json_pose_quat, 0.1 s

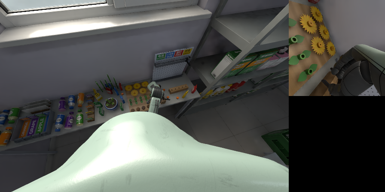R 560 -177 928, 17 -44 -88, 93 37 0, 24, tips 20 35 148, 30 78 150, 9 78 150, -13 48 80. Base. Camera 95 -9 1679, 50 -7 -87, -14 -99 0
{"arm": {"position": [0.560, -0.177, 0.928], "rotation": [0.200, 0.545, 0.803, -0.136], "gripper": 0.024, "thumb": [0.020, 0.035, 0.148], "index": [0.030, 0.078, 0.150], "middle": [0.009, 0.078, 0.150], "ring": [-0.013, 0.048, 0.080]}, "base": [0.000, 0.000, 0.000]}

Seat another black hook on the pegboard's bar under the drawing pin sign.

{"arm": {"position": [0.561, -0.177, 0.928], "rotation": [0.200, 0.547, 0.802, -0.132], "gripper": 0.023, "ring": [-0.013, 0.048, 0.079]}}
